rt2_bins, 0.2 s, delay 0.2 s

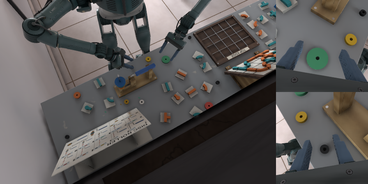R 384 -22 55, 12 69 -71, 99 -17 0, 42. L 377 194 57, 41 -58 -70, -81 -58 1, 72. Base. Camera 897 -70 981, -34 5 -94, 21 98 -2

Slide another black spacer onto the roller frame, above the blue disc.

0 128 128 128 128 128 128 157 128 128 128 128 128 128 88 128 128 128
